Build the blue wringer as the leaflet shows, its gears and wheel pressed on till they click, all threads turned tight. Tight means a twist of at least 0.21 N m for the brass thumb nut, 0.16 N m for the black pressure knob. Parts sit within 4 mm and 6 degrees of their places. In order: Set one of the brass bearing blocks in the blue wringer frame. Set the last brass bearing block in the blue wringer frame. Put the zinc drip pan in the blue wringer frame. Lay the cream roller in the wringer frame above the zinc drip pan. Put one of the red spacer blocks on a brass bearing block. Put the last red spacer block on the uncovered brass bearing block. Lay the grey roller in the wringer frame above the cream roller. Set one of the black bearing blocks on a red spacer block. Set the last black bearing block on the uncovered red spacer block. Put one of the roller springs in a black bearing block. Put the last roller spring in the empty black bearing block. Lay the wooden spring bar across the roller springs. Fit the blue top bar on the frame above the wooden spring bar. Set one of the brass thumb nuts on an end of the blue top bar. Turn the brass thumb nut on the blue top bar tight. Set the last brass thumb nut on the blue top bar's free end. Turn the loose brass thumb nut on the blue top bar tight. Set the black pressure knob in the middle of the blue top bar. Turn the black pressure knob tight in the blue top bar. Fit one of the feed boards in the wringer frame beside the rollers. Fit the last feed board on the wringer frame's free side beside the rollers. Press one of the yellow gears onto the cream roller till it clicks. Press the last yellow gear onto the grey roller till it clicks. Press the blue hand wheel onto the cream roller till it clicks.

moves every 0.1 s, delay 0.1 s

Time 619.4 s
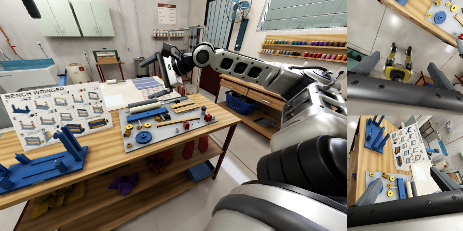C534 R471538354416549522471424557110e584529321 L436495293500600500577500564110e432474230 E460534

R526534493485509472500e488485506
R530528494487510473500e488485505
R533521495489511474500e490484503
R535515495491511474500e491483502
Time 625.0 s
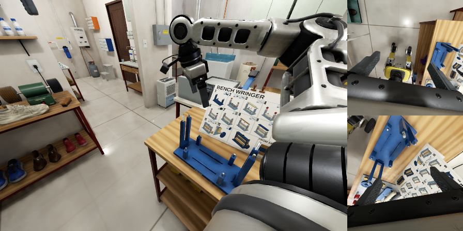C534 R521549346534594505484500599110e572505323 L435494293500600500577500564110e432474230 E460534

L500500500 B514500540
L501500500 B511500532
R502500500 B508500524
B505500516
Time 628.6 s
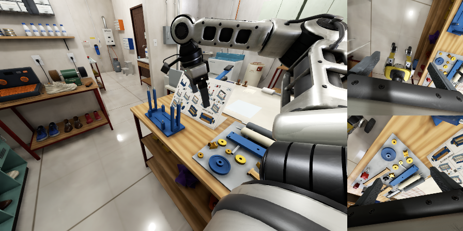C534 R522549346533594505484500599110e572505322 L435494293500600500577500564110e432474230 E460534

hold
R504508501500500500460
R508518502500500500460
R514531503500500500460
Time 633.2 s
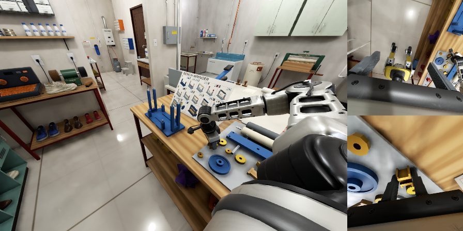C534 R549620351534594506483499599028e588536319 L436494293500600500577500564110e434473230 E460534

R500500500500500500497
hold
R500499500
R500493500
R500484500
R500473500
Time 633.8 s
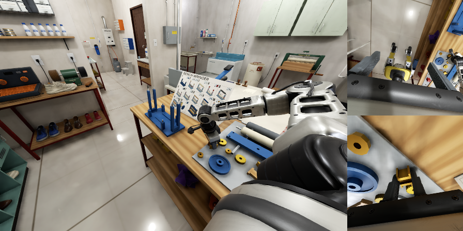C534 R549619351534594506483499599027e588536318 L435494293500600500577500564110e434473230 E460534

R499463500
R497455502500499500500
R492451505500498499500
R483455511499495499500
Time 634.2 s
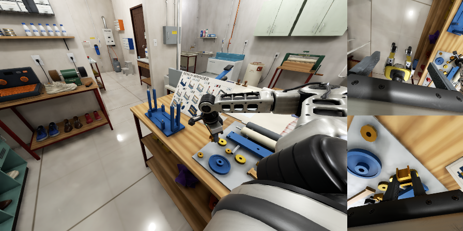C534 R548604352533594507483499599027e592536315 L435494293500600500577500564110e434473230 E460534

R474460517499492500500
R469464521500490500500
R467465522500490500500
R467465522500490500500
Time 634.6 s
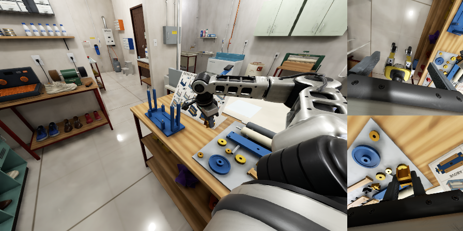C534 R539586358533594509473500596027e585531321 L436494293500600500577500564110e434473230 E460534

R467465522500490500500e469478517
R466466522500489500500e468477515
R465467523501489500500e466477513
R463472525501489500500e463480512
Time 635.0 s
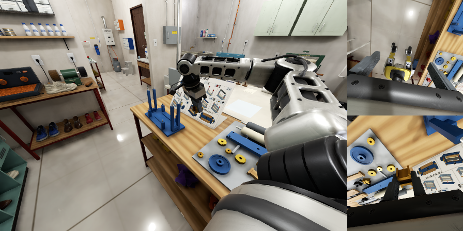C534 R524571368531594514458500591027e572522328 L436494293500600500577500564110e434473230 E460534

R462477526500490500500
R461484525500490500500
R464491524500491500500
R472496518501493500500
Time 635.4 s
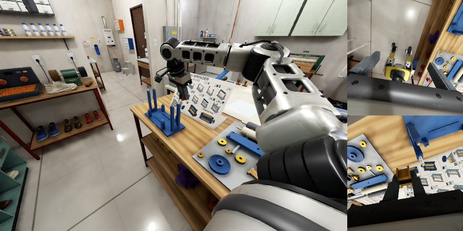C534 R508561378529594518445501584027e555515333 L436494293500600500577500564110e434473230 E460534

R482499512501496500500
R492500506501498500500
R498500503
hold
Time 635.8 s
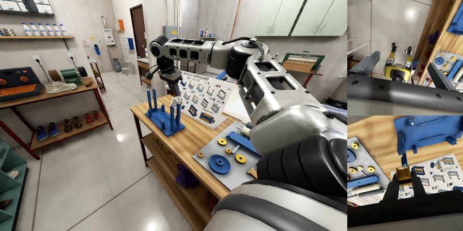C534 R500561384528594521439501579027e546515335 L436494293500600500577500564110e434473230 E460534

hold
R501506499
R501512498
R501515498500500501500
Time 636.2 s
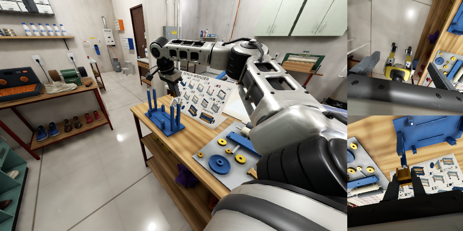C534 R500562384528594521439500579027e546515335 L436494293500600500577500564110e434473230 E460534

R500514499
R500513499
R500513500
R501513500
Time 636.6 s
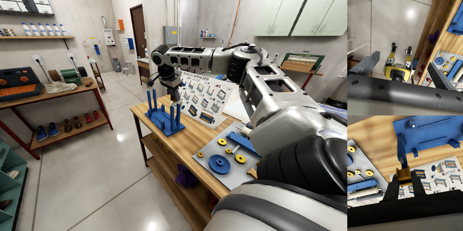C534 R500568383527594521439500579027e547518335 L436494293500600500577500564110e434473230 E460534

R500513500e499502501
R500513500e499502501
R499513500e499503501
R500513500
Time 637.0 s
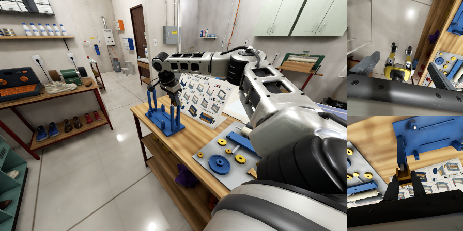C534 R500574384527594521439500579027e547519336 L435494293500600500577500564110e434473230 E460534

R500513500
R500513500
R500514500
R501510500502500498500
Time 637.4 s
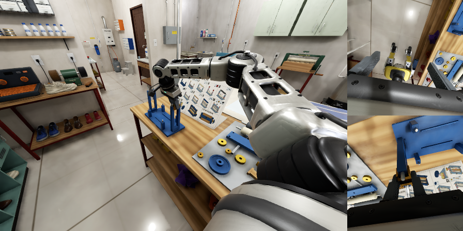C534 R500580384527594521439500579027e547521336 L435494293500600500577500564110e434473230 E460534

R500504500504500495500
R500500500506500492500
R501499500507500490500
R501499500508500489500
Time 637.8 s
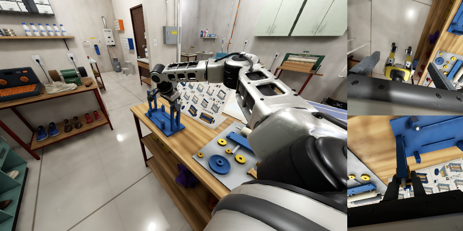C534 R500582384534590527439500579027e545522337 L435494293500600500577500564110e434473230 E460534

R501499500509500488500
R501499500509500488500
R501499500509500489500
R501499501509500489500e483496499
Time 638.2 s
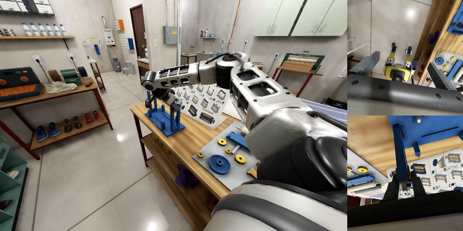C534 R500582384549579538439500579027e539522337 L436494293500600500577500564110e434473230 E460534

R500499501509500488500
R500498501509500488500
R500499500508500489500
R501499500507500491500
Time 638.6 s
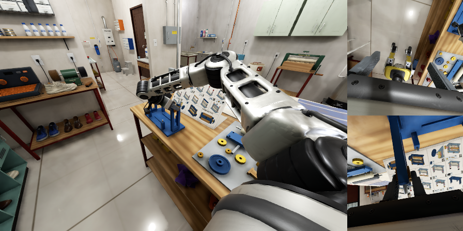C534 R501581384561564547439500579027e532521337 L436494293500600500577500564110e434473230 E460534

R501499500506500492500
R500501500502500497500
R500505500499500501500
R500512500
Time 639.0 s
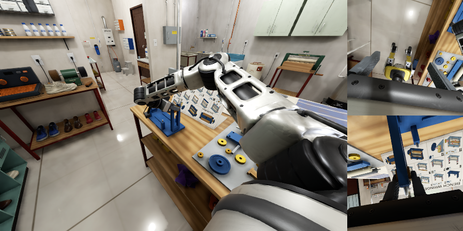C534 R501582384566556551439500579027e528522336 L436494293500600500577500564110e434474230 E460534

R500517500499500501500
R500520500
R500521500
R500522500
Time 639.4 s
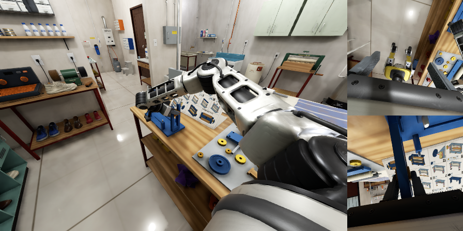C534 R501589384565558550439500579027e527526337 L436494293500600500577500564110e434473230 E460534

R500522500
R500523500
R500523500
R500522500
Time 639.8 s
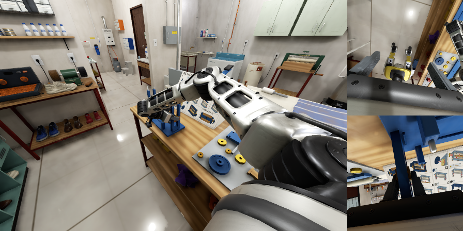C534 R501599384565557550439500579027e525531337 L436494293500600500577500564110e434473230 E460534

R500521500e493510499
R500518500e492509499
R500514500
R500511499
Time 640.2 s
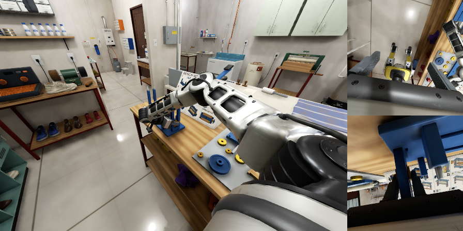C534 R501607384565557550439500579027e522536336 L435493293500600500577500564110e434473230 E460534

R500508500
R500504500
hold
hold
R500501500500500500507
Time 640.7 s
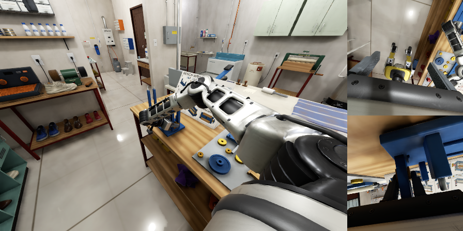C534 R501610384565557550439500579027e521538336 L436493293500600500577500564110e434474230 E460534

hold
hold
hold
R497497497
R491492493
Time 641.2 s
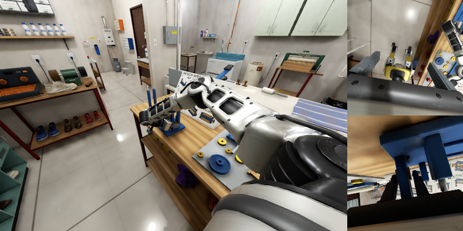C534 R501610384565557550439500579034e521538336 L436493293500600500577500564110e434474230 E460534

R485485489
R483479487
R485469489
R489457492
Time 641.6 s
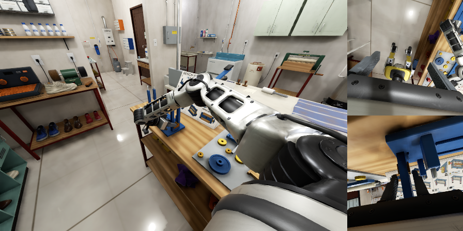C534 R496604380565558550439500579034e519535336 L435493293500600500577500564110e434474230 E460534

R493449495e505469499
R496446497
R497444497
R497444497
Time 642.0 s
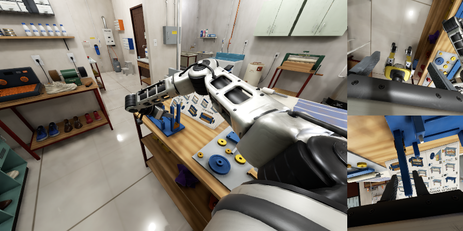C534 R492585378565558550439500579034e521524335 L435494293500600500577500564110e434473230 E460534

R503451494500503501509e509473495
R513463489499508503500e513474495
R523480485498513505500e518481497
R529499483498517507500e522493501
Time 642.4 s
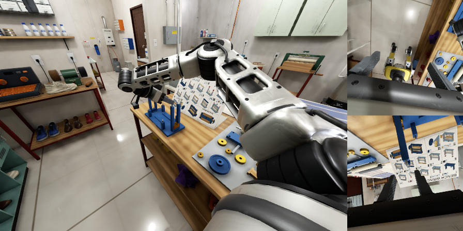C534 R494564375566559547443499582043e526513334 L436494293500600500577500564110e434473230 E460534

R531512482497518508500e526496501
R532515482497518508500e528499501
R531514481498518508500e531503501
R531515481498518508500e533507501
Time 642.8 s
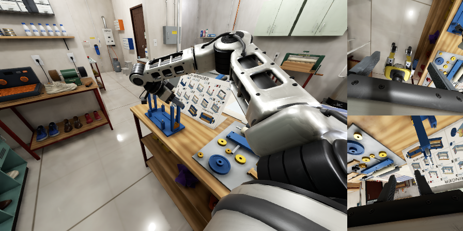C534 R506566367568568527465497594043e536510334 L435494293500600500577500564110e434473230 E460534

R531515481497518508500
R531514482497518508500
R531514482498517507500
R530514482499517507500
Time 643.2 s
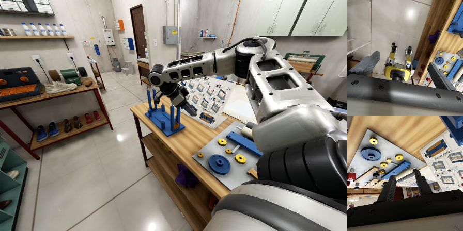C534 R520572359564577507491498600043e552514334 L436493293500600500577500564110e434474230 E460534

R530514482500518508500
R530514482502518508500
R530514483502518507500
R530514483502517507500
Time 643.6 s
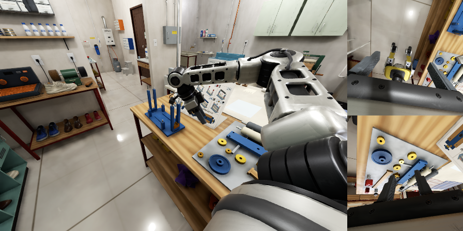C534 R533578351554584492518498598043e569520330 L435494293500600500577500564110e434474230 E460534

R529514484503517507500
R529514484503518508500
R529514484503518508500
R529514483503517507500
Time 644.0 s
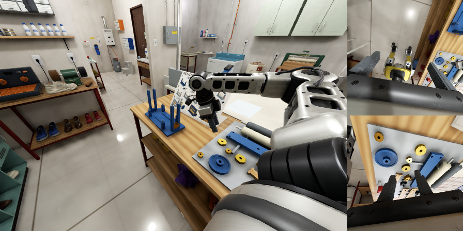C534 R545584344541590483543497590043e586531320 L436493293500600500577500564110e434474230 E460534

R529513484504517506500e531524464
R529514485504517506500e528518461
R530514485505518506500e526511458
R530514485506518506500e523507456
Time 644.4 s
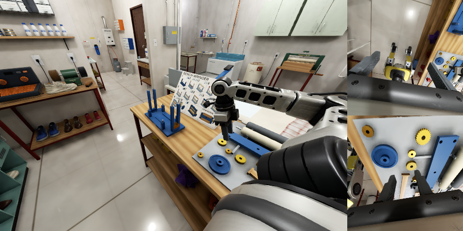C534 R558591338527594480564498576043e600542304 L435494293500600500577500564110e434473230 E460534

R530513485506517505500e520502455
R530513486506517504500e517497455
R530513486507518503500e514492455
R530513486507518503500e511495454
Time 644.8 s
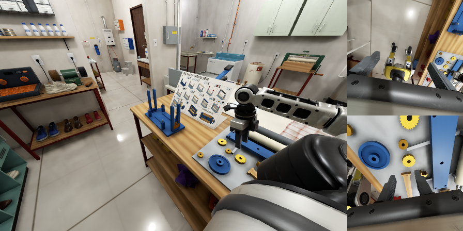C534 R570596331514598483582498557043e609543285 L436494293500600500577500564110e434474230 E460534

R530513487508517504500
R530513487508517504500
R529513486507517503500
R528512487506516503500e497510462
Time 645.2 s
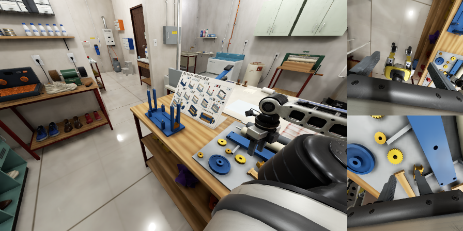C534 R583602326505600492594498533043e612543265 L435494293500600500577500564110e434474230 E460534

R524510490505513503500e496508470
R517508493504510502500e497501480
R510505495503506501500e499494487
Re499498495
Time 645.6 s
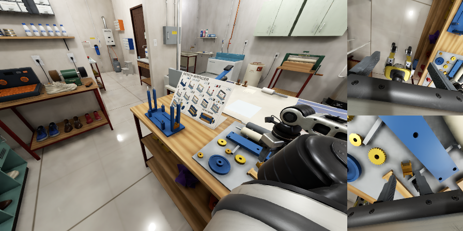C534 R593606321500600499599500514043e611545252 L435494293500600500577500564110e433473230 E460534

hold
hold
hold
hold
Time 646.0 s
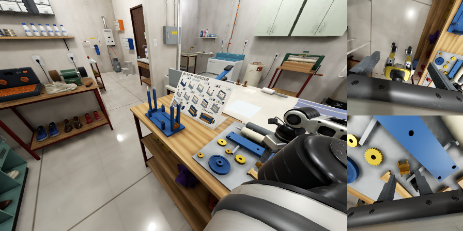C534 R594607321500600500599500512043e611545250 L435494293500600500577500564110e433473230 E460534

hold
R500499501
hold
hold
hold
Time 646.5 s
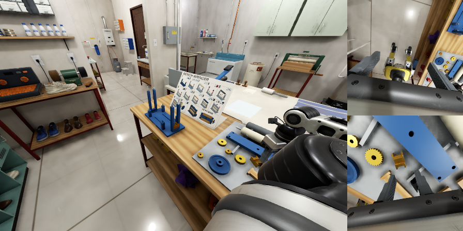C534 R594607321500600500599500512043e611544251 L435494293500600500577500564110e433473230 E460534

R496501508500499500497
R492503515
R491508516499498500500
R493513513
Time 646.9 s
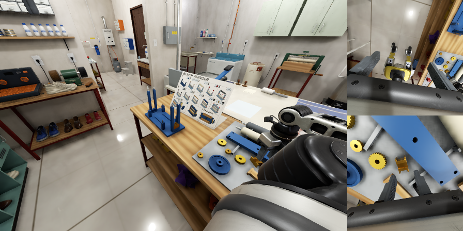C534 R592608325500600500599500513040e611545254 L436494293500600500577500564110e434473230 E460534

R497516507
R499518503
R500518500e500505501
R500516500500500500497e499508502
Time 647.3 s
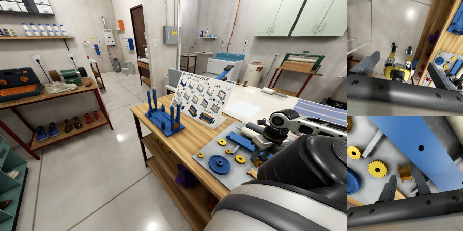C534 R591615327500600499599500514040e611545260 L435494293500600500577500564110e433473230 E460534

R500513500e499507501
R500511500e500502501
hold
R500502500
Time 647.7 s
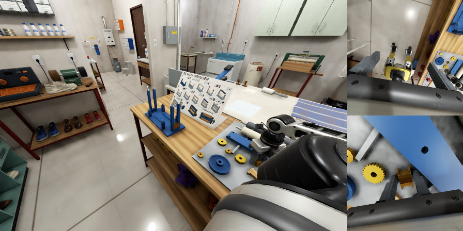C534 R591620327500600499599500514037e611547261 L436494293500600500577500564110e434473230 E460534

hold
hold
R500500500500500500497
hold
R500500500500500500497
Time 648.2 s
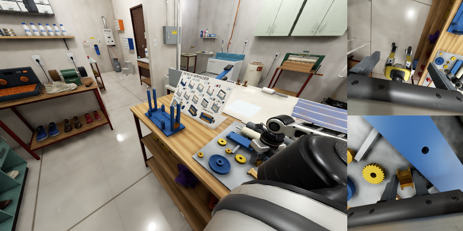C534 R591620327500600499599500514034e611547261 L436494293500600500577500564110e434474230 E460534

hold
R500500500500500500497
hold
R500500500500500500497
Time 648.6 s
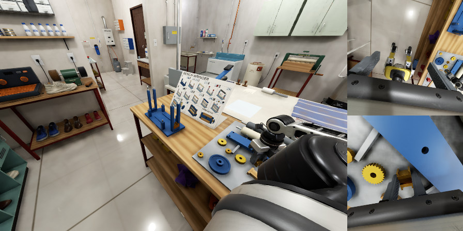C534 R591620327500600499599500514027e611547261 L436494293500600500577500564110e434474230 E460534

hold
R500498500
R500491500
R500482500
R500469500
R499457501e501493495
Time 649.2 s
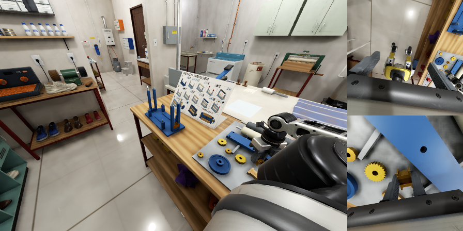C534 R591616327500600499599500514027e611546260 L436494293500600500577500564110e434474230 E460534

R492452505500502500500e501493503
R483453511500506500500e501495515
R471461519500510500500
R461471526500513500500
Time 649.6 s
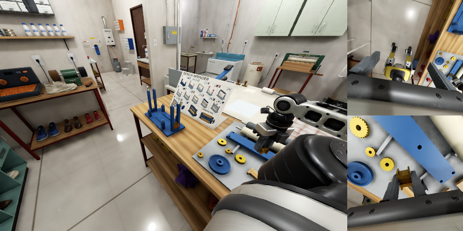C534 R588597330500600500599500510027e612543262 L436494293500600500577500564110e434474230 E460534

R457476529500514500500
R456476529500515500500e491495551
R457475529500515500500e487497551
R457475529501515500500
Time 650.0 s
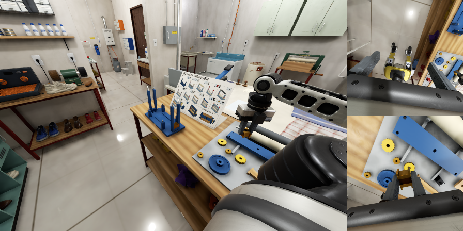C534 R570586341500600500600500490027e610540282 L436494293500600500577500564110e434473230 E460534

R457476529501515500500
R456476528500515500500
R456475528500515500500
R457475529500514500500
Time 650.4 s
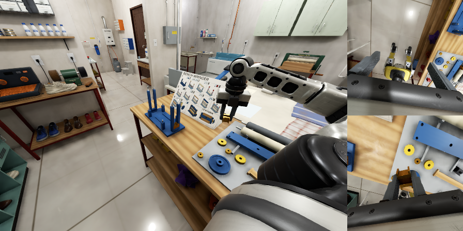C534 R552576353500600500595499469027e601537303 L435494293500600500577500564110e434473230 E460534

R457477529501514500500
R456479529501515500500
R455482530501515500500
R454486530500515500500
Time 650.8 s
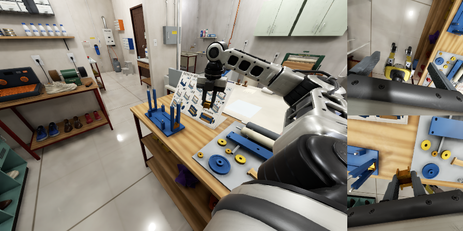C534 R533566366501600500586499449027e585532321 L436494293500600500577500564110e434473230 E460534

R453490531501515500500e453486525
R453494531501514500500
R455496531501514500500
R458500528501513500500
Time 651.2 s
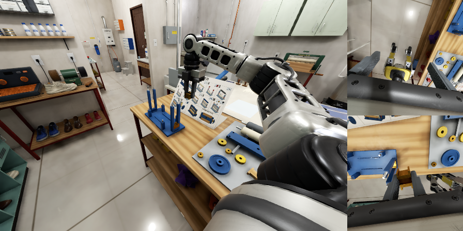C534 R513561379501600500573499431027e564526333 L436494293500600500577500564110e434473230 E460534

R468501522501510501500
R479500515501506501500
R491499508501503500500
hold
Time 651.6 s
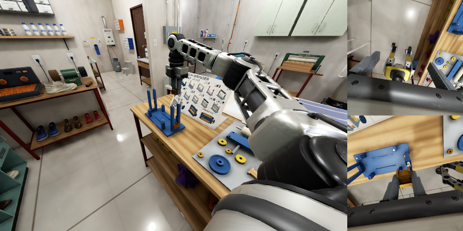C534 R499561388500600500562500421027e546524337 L436494293500600500577500564110e434473230 E460534

hold
R500500500
B501500500
B507500500
B518500500
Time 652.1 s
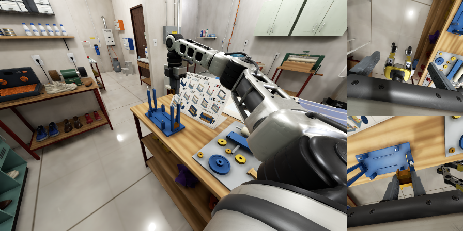C534 R498561389501600500561500421027e545524337 L436494293500600500577500564110e434473230 E460534

B532500501
B544500501
B553500502
B560500502
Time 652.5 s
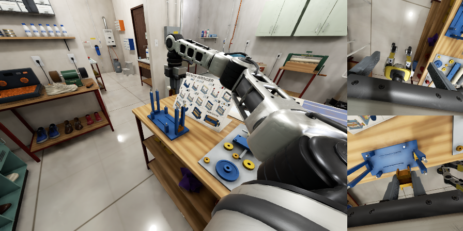C534 R498561389500600501561500421027e545524337 L436494293500600500577500564110e434473230 E460534

B564500502
B564500501
B562500501
B557500501
